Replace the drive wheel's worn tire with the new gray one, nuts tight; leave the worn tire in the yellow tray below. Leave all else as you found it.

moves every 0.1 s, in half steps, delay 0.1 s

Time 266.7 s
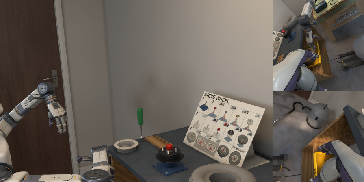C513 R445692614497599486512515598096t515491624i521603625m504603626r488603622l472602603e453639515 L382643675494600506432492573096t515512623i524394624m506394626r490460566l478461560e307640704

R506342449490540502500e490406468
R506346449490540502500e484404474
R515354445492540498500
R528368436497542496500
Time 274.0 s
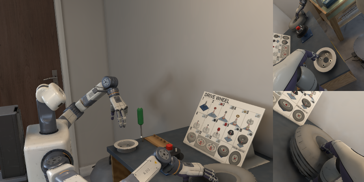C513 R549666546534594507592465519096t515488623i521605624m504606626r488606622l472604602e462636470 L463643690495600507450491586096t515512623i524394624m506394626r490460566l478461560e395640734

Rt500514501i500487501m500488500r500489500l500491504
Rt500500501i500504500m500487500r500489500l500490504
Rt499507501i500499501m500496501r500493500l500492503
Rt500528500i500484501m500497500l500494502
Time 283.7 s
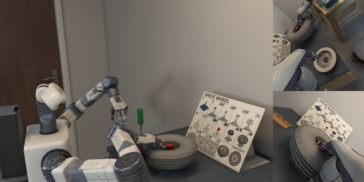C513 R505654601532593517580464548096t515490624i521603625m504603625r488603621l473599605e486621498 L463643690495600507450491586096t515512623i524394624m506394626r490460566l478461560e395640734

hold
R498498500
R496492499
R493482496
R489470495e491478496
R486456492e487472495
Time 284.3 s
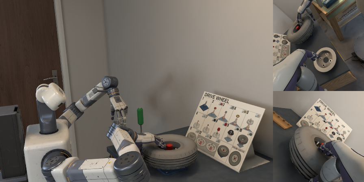C513 R504651600531593517580464548096t515490624i521603625m504603625r488603621l473599605e485619498 L463643690495600507450491586096t515512623i524394624m506394626r490460566l478461560e395640734

R482444491e485468494
R480434489e483466494
R480438489
R484452492
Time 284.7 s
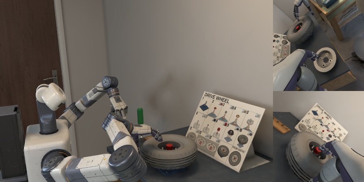C513 R500639598532593517580464548096t515490624i521603625m504603625r488603621l473599605e482613496 L463643690495600507450492586096t515512623i524394624m506394626r490460566l478461560e395640734

R491474496
hold
R500498500
hold
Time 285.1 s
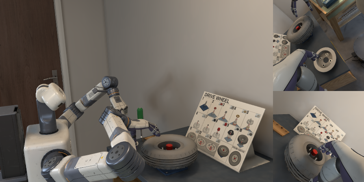C513 R499635598532593517580464548096t515490624i521603625m504603625r488603621l473599605e481611496 L463643690495600507450491586096t515512623i524394624m506394626r490460566l478461560e395640734

hold
hold
hold
R502502500
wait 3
R500498500 L500498500
R500494500 L500494500
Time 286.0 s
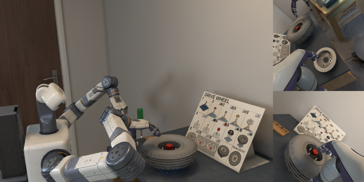C513 R499635598532593517580464548096t515490624i521603625m504603625r488603621l473599605e481611496 L463643690495600507450491586096t515512623i524394624m506394626r490460566l478461560e395640734

R500486500e498484500 L500488500e500488500
R500480500e500476500 L500480500e498478500
R500472500e500468500 L500472500e498470500
R500468500e500466500 L500468500e498466500
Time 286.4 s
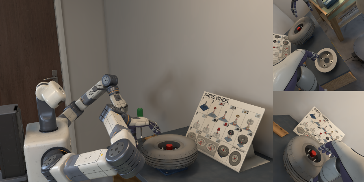C513 R499631598532593517580464548096t515490624i521603625m504603625r488603621l473599605e481607496 L463639690495600507450492586096t515512623i524394624m506394626r490460566l478461560e395636734

R500460500e500460500 L500462500e498460500
R500454500e500456500 L500454500e500454500
R500448500e500452500 L500446500e504452499
R500442500e498448501 L500442500e506450500
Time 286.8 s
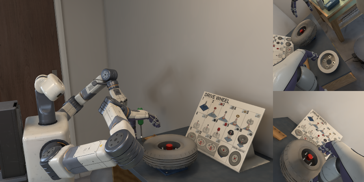C513 R499622598532593517580464548096t515490624i521603625m504603625r488603621l473599605e481598496 L463630690495600507450492586096t515512623i524394624m506394626r490460566l478461560e396627734

R500448500e500452502 L500448500e502454499
R500452500e500454500 L500454500e500454500
R500454500e500454500 L500454500e500456500
R500454500e500454500 L500454500e500454500
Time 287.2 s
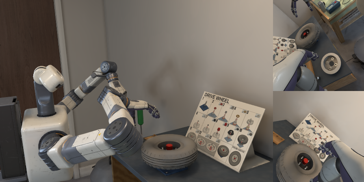C513 R499612598532593517580464548096t515490624i521603625m504603625r488603621l473599605e481589496 L463620690495600507450492586096t515512623i524394624m506394626r490460566l478461560e396618734

R500454500e500454500 L500454500e500454500
R500456500e500456500 L500454500e500454500
R502456500e500456500 L500456500e500456500
R500458500e500458500 L500460500e498458500
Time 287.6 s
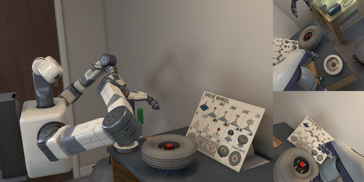C513 R499603598532593517580464548096t515490624i521603625m504603625r488603621l473599605e481580496 L463610690495600507450491586096t515512623i524394624m506394626r490460566l478461560e396608734

R500460500e500458500 L500460500e498458500
R500456500e500456500 L500456500e500456500
R500456500e500456500 L500454500e500456500
R500456500e500456500 L500456500e500456500
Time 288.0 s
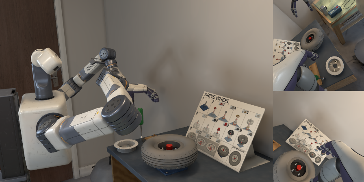C513 R499594598532593517580464548096t515490624i521603625m504603625r488603621l473599605e481571496 L463601690495600507450492586096t515512623i524394624m506394626r490460566l478461560e396600734

R500458500e500456500 L500458500e500456500
R500454500e500454500 L500454500e500456500
R500454500e500454500 L500454500e500454500
R500456500e500456500 L500456500e498454500
